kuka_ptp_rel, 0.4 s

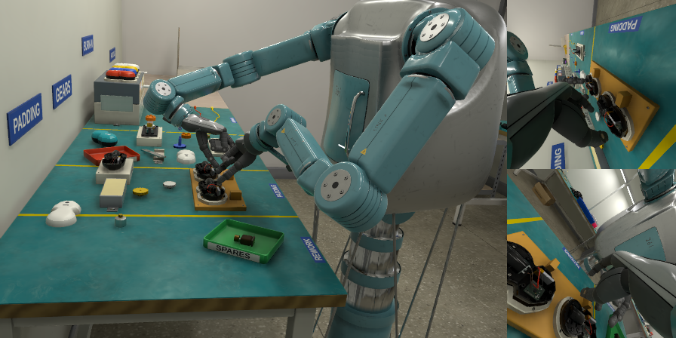R joints 70 29 -80 67 117 -109 -138, 386 -164 81, -27 29 -92, -95 6 30, 12, tips 17 39 125, 21 88 125, 6 45 63. L joints 38 16 -74 116 7 -61 -20, 387 -85 78, 67 -4 -74, 4 100 -1, 29, tips 16 -16 125, 15 -77 126, 7 -43 75. Torso joints 323. Base. Camera 528 940 431, -20 -93 -31, -98 18 9

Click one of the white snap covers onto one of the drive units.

R: PTP_REL {A1 0.16, A2 0.19, A3 0.14, A4 0.40, A5 0.19, A6 -0.12, A7 0.35}
R: GRIP(12.4)
L: PTP_REL {A1 0.26, A2 -0.18, A3 0.12, A4 0.38, A5 0.25, A6 -0.63, A7 -0.01}
L: GRIP(26.0)
